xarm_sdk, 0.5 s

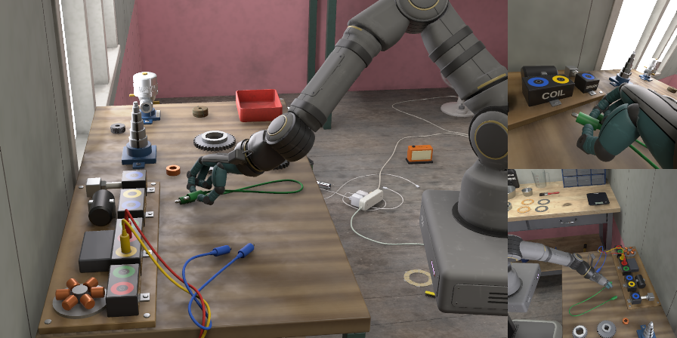R 584 18 37, 48 24 -84, 64 -75 16, 3, tips 15 26 90, 15 48 92, 5 37 54. Camera 371 1163 645, 9 -90 -43, -100 -9 0
arm.set_servo_cartesian([583.8, 17.8, 36.9, 169.4, -31.0, 46.2])
arm.set_gripper_position(37)
arm.move_thumb(14.5, 26.5, 90.0)
arm.move_index(15.3, 48.5, 91.7)
arm.move_middle(5.5, 36.6, 54.5)

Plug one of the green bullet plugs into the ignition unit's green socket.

arm.set_servo_cartesian([592.0, 24.0, 55.0, 153.4, -22.2, 70.6])
arm.set_gripper_position(0)
arm.move_thumb(14.8, 30.1, 88.6)
arm.move_index(15.9, 45.0, 90.0)
arm.move_middle(5.5, 37.7, 52.9)
